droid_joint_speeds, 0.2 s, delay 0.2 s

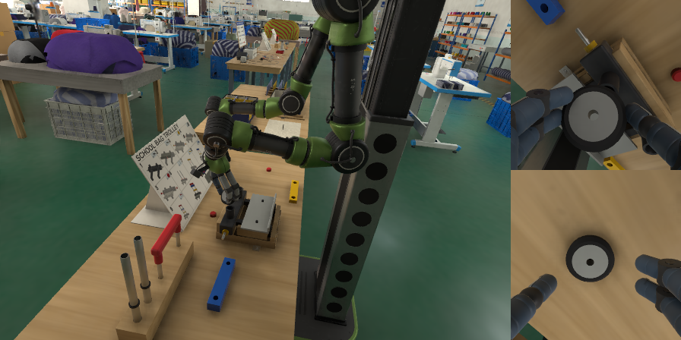R joints 4 8 76 -35 -102 -65, 476 -306 66, 1 2 -100, 51 86 2, 69, tips 0 -44 146, 12 43 147, -12 43 146. L joints 14 -19 122 31 -94 132, 323 231 177, -26 -2 -96, 71 -68 -18, 48, tips 0 34 146, 12 -28 146, -12 -35 147. Torso joints 707. Base. Camera 137 957 685, 12 -87 -49, -98 -18 7

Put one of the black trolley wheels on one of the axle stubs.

[0.00, 0.00, 0.00, 0.00, 0.00, 0.00, 0.45, 0.000, 0.000, 0.000, 0.000, 0.000, 0.000, 0.000, 0.000, 0.000, 0.62, 0.28, -0.57, 0.26, -0.13, 0.07, 0.73, 0.000, 0.012, 0.004, 0.000, -0.008, 0.000, 0.000, -0.007, 0.001, 0.000, 0.000, 0.000, 0.00]
